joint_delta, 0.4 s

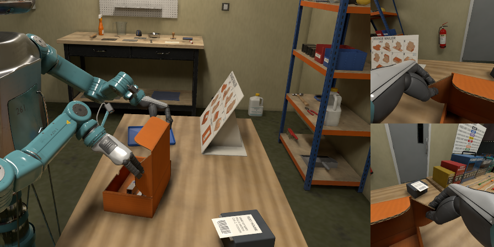R joints 57 44 -65 128 14 -99 130, 511 -182 178, 47 34 -81, 60 -80 2, 0, tips 14 40 123, 21 51 126, 5 53 125. L joints 50 31 -50 114 15 -82 101, 563 111 178, 33 -48 -81, -84 -54 -2, 0, tips 13 -40 123, 19 -52 125, 5 -54 125. Torso joints 317. Base. Camera 637 -997 657, 0 93 -38, 100 2 4

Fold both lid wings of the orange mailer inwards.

R578395402460505338659500t506526488i498479490m500487493 L504416459508385346608500t507477489i500519490m500511494 B500500500
